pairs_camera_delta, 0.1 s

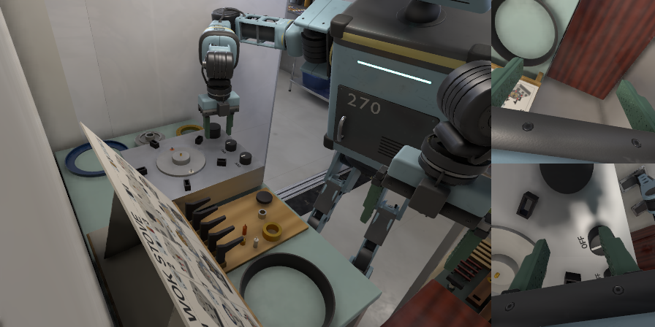R -84 -96 944, -7 80 59, 91 -19 38, 59. L 232 104 443, -7 80 59, 75 43 -50, 110. Base. Camera 1426, 8 -80 -59

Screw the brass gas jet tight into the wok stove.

R: position x=+16 y=+40 z=-45 rotation rx=+1.8 ry=-18.3 rz=-13.5 | L: position x=+0 y=+0 z=+0 | base forward=+0 left=+0 turn_left=+0.0
